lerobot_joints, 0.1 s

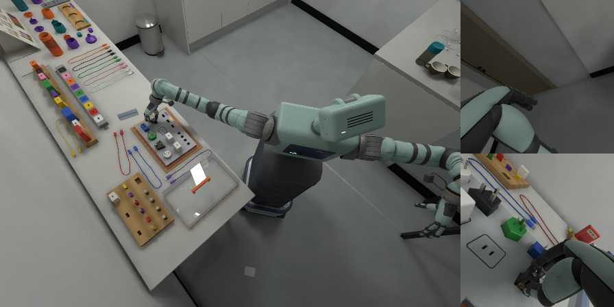R joints -25 41 96 70 98 -106 -9, 1 -771 44, 4 1 -100, 78 -63 3, 10, tips 11 27 104, 20 49 105, 5 50 105. L joints -12 93 72 127 139 -117 78, 351 375 305, 0 -1 -100, -100 0 0, 81, tips 13 10 103, 18 -89 104, 3 -90 105. Torso joints 165. Base. Camera 591 -296 1019, -44 -3 -90, -18 98 6
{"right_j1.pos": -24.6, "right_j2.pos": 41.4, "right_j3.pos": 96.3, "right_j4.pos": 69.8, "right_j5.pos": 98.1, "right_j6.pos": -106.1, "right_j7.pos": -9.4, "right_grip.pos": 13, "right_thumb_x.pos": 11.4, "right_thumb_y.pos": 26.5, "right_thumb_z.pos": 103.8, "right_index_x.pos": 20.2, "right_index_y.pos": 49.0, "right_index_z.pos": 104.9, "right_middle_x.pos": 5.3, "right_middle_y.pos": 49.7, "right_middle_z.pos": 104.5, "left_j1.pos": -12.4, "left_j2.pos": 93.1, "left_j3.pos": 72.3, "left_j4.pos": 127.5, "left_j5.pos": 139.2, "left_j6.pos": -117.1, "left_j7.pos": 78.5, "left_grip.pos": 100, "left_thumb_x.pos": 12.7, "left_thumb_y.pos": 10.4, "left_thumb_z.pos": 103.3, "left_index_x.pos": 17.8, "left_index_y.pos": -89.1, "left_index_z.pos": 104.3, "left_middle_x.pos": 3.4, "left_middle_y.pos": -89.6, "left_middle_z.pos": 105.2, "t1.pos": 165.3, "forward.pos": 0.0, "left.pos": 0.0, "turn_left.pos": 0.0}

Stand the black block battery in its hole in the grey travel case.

{"right_j1.pos": -22.5, "right_j2.pos": 41.9, "right_j3.pos": 97.0, "right_j4.pos": 66.7, "right_j5.pos": 95.7, "right_j6.pos": -105.8, "right_j7.pos": -12.3, "right_grip.pos": 0, "right_thumb_x.pos": 21.4, "right_thumb_y.pos": 73.7, "right_thumb_z.pos": 67.7, "right_index_x.pos": 14.3, "right_index_y.pos": 21.7, "right_index_z.pos": 89.2, "right_middle_x.pos": 3.4, "right_middle_y.pos": 25.0, "right_middle_z.pos": 88.8, "left_j1.pos": -12.4, "left_j2.pos": 94.1, "left_j3.pos": 73.0, "left_j4.pos": 127.5, "left_j5.pos": 139.9, "left_j6.pos": -117.5, "left_j7.pos": 79.6, "left_grip.pos": 100, "left_thumb_x.pos": 12.7, "left_thumb_y.pos": 10.4, "left_thumb_z.pos": 103.3, "left_index_x.pos": 17.8, "left_index_y.pos": -89.1, "left_index_z.pos": 104.3, "left_middle_x.pos": 3.4, "left_middle_y.pos": -89.6, "left_middle_z.pos": 105.2, "t1.pos": 163.5, "forward.pos": 0.1, "left.pos": 0.1, "turn_left.pos": 0.0}
